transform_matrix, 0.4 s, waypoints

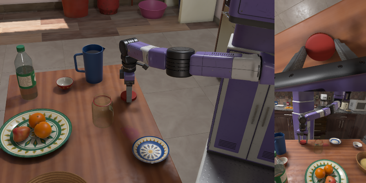R 150 -649 20, 0 1 -100, 93 38 0, 76. Camera 1371 -189 964, -77 -26 -58, -34 94 3
matrix: -0.379 0.925 -0.002 0.150 0.925 0.379 0.006 -0.649 0.006 0.001 -1.000 0.020; gripper: 0.076

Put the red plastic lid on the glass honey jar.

matrix: -0.535 0.845 -0.003 0.185 0.845 0.535 0.000 -0.658 0.002 -0.002 -1.000 0.080; gripper: 0.066
